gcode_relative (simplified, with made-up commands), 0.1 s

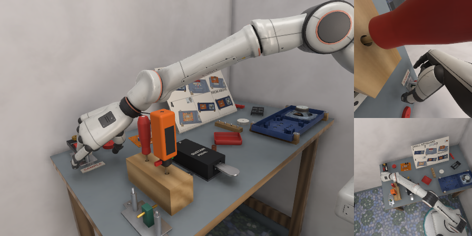R 688 621 42, 62 6 -78, -10 99 0, 72, tips 22 3 177, 21 131 178, 9 62 106, -14 57 94, -30 55 85. Camera 55 762 364, 77 -55 -33, -59 -80 -4

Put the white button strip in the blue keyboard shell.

G91 G1 X-6.4 Y-6.1 Z4.5 A-0.2 B3.6 C-0.1 S72.4
